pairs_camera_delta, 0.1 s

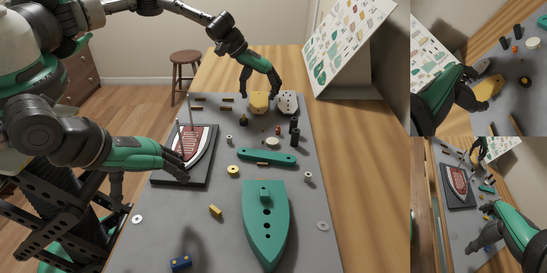R -102 90 475, 9 80 60, 79 -42 44, 96, tips 15 -12 123, 21 106 124, 4 106 125, -13 107 122, -28 104 102. L 157 -124 801, 10 79 60, -97 -6 24, 63, tips 15 -8 124, 21 -86 125, 4 -87 125, -12 -87 122, -28 -89 109. Base. Camera 442, -9 -80 -60

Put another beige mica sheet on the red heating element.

R: thumb thumb_x=+0 thumb_y=+0 thumb_z=+0 | L: position x=+0 y=+2 z=+1 grip=+1 thumb thumb_x=+0 thumb_y=+0 thumb_z=+0 index index_x=+0 index_y=+0 index_z=+0 middle middle_x=+0 middle_y=+0 middle_z=+0 ring ring_x=+0 ring_y=+0 ring_z=+0 | base forward=+0 left=+0 turn_left=+0.0
